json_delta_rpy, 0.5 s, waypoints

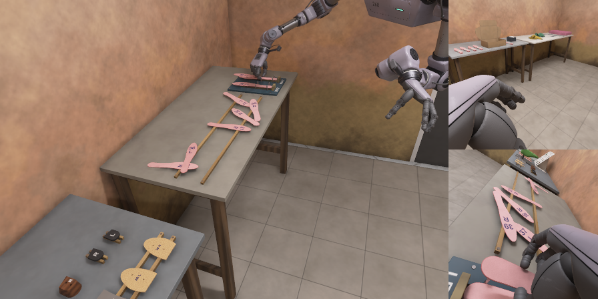R 388 -508 878, 0 9 -100, 88 48 5, 14, tips 16 26 108, 23 65 109, 5 43 68, -12 41 60, -27 39 54. L 328 399 1053, 58 21 -79, 27 -96 -5, 96, tips 15 12 123, 26 -105 124, 5 -106 125, -16 -106 122, -40 -102 103. Base. Camera 1152 1017 1628, -25 -77 -58, -93 37 -9

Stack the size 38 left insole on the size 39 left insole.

{"right": {"position": {"x": -6.7, "y": -8.5, "z": -28.4}, "rotation": {"roll": -2.3, "pitch": 1.8, "yaw": 5.8}, "grip": 0.11, "thumb": {"thumb_x": 1.0, "thumb_y": 2.7, "thumb_z": -1.4}, "index": {"index_x": 0.0, "index_y": -2.4, "index_z": -0.9}, "middle": {"middle_x": 0.0, "middle_y": 0.0, "middle_z": 0.6}, "ring": {"ring_x": 0.1, "ring_y": 0.0, "ring_z": -0.1}, "little": {"little_x": 0.2, "little_y": 0.1, "little_z": -0.1}}, "left": {"position": {"x": -0.1, "y": 0.0, "z": 0.0}}, "base": {"forward": 0.1, "left": 0.1, "turn_left": 0.0}}
